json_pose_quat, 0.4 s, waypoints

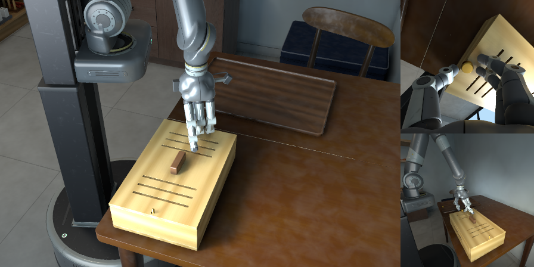R 326 -202 117, 0 -2 -100, 23 -97 2, 39, tips 0 -32 176, 30 30 178, 0 30 178, -30 124 158. Base. Camera 357 -1231 936, -1 77 -64, 100 2 1
{"arm": {"position": [0.326, -0.202, 0.117], "rotation": [0.009, 0.993, 0.115, 0.000], "gripper": 0.039, "thumb": [0.000, -0.032, 0.176], "index": [0.030, 0.030, 0.178], "middle": [0.000, 0.030, 0.178], "ring": [-0.030, 0.124, 0.158]}, "base": [0.000, 0.000, 0.000]}

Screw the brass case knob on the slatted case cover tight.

{"arm": {"rotation": [0.009, 0.994, 0.111, 0.001], "gripper": 0.029, "thumb": [0.000, -0.024, 0.176], "index": [0.030, 0.021, 0.178], "middle": [0.000, 0.022, 0.178], "ring": [-0.030, 0.125, 0.156]}}
